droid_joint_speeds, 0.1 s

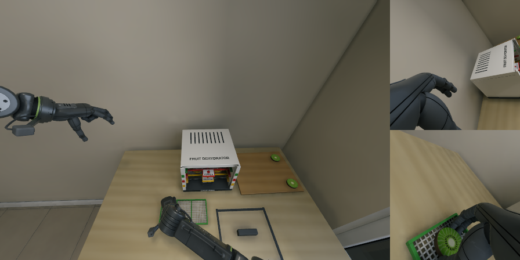R joints 7 -1 -58 90 -18 -65 42, 369 114 15, 0 0 -100, 93 36 0, 43, tips 13 10 105, 20 65 106, 5 66 106, -8 35 50, -18 34 46. L joints 92 83 -78 111 111 -56 -20, 482 297 422, 14 -15 -98, -68 70 -21, 77, tips 13 6 104, 20 -84 105, 5 -84 105, -8 -33 55, -18 -33 50. Torso joints 921. Base. Camera 136 0 718, 74 -3 -67, -4 -100 0

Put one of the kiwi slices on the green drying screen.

[0.00, 0.00, 0.00, 0.00, 0.00, 0.00, 0.00, 0.39, 0.000, -0.016, 0.000, 0.000, 0.000, 0.000, 0.000, 0.000, 0.000, 0.000, 0.000, 0.000, 0.000, 0.000, 0.000, 0.00, -0.01, 0.00, -0.01, 0.00, 0.00, 0.00, 0.05, 0.000, 0.000, 0.000, 0.000, 0.000, 0.000, 0.000, 0.000, 0.000, 0.000, 0.000, 0.000, 0.000, 0.000, 0.000, 0.000, 0.000, 0.000, 0.00]
